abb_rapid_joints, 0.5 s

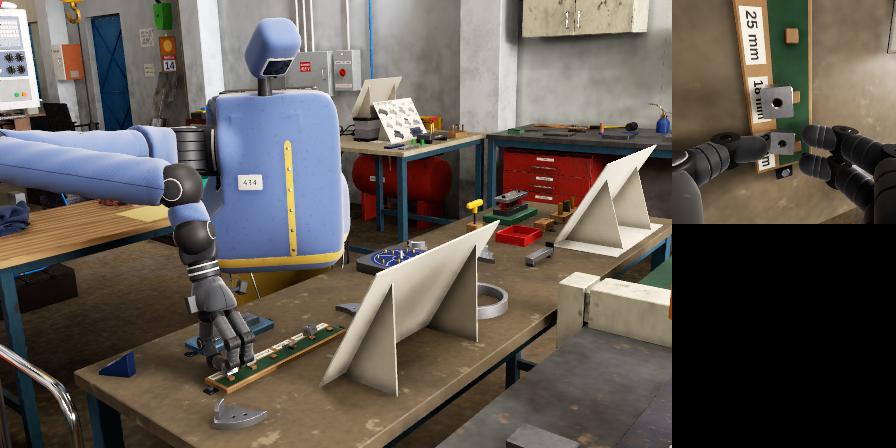R joints 100 37 -102 117 -68 -8 132, 733 -65 886, 26 20 -95, 75 58 32, 30, tips 0 -27 159, 15 26 161, -15 25 160. Torso joints 608. Base. Camera 1875 112 1460, -97 3 -25, 4 100 -4
MoveAbsJ [100.3,36.9,-101.6,117.5,-67.6,-8.2,131.7], vmax, fine, tool0;
g_MoveTo 29.8;
Set_thumb [0.0,-26.8,158.9];
Set_index [15.2,25.5,160.7];
Set_middle [-15.2,25.5,160.4];
Set_torso [607.8];
Set_base [0.0,0.0,0.0];

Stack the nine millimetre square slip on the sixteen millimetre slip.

g_MoveTo 12.8;
Set_thumb [0.0,-20.1,158.9];
Set_index [15.2,13.7,160.7];
Set_middle [-15.2,15.6,160.4];
